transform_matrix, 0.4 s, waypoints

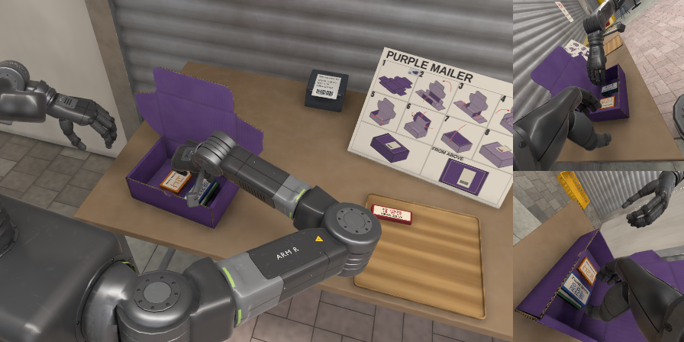R 470 -40 874, 43 -2 -90, 6 100 1, 56, tips 15 11 124, 21 82 126, 4 82 125, -13 83 121, -27 85 109. L 416 195 949, 6 -17 -98, -34 92 -18, 52, tips 15 -13 124, 21 -80 125, 4 -80 125, -12 -81 121, -28 -83 109. Base. Camera -135 -420 1651, 64 23 -74, 35 -94 1
right matrix: -0.903 0.058 0.425 0.470 0.055 0.998 -0.018 -0.040 -0.425 0.007 -0.905 0.874; gripper: 0.056; thumb: 0.015 0.011 0.124; index: 0.021 0.082 0.126; middle: 0.004 0.082 0.125; ring: -0.013 0.083 0.121; little: -0.027 0.085 0.109
left matrix: -0.939 -0.340 0.057 0.416 -0.344 0.923 -0.170 0.195 0.005 -0.179 -0.984 0.949; gripper: 0.052; thumb: 0.015 -0.013 0.124; index: 0.021 -0.080 0.125; middle: 0.004 -0.080 0.125; ring: -0.012 -0.081 0.121; little: -0.028 -0.083 0.109
base: 0.000 0.000 0.000

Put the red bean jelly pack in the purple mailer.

right matrix: -0.891 0.275 0.360 0.458 0.274 0.960 -0.056 -0.114 -0.361 0.049 -0.931 0.915; gripper: 0.060; thumb: 0.015 0.009 0.124; index: 0.021 0.084 0.126; middle: 0.004 0.084 0.125; ring: -0.013 0.085 0.121; little: -0.028 0.087 0.109
left matrix: -0.939 -0.340 0.057 0.416 -0.344 0.924 -0.168 0.195 0.004 -0.178 -0.984 0.949
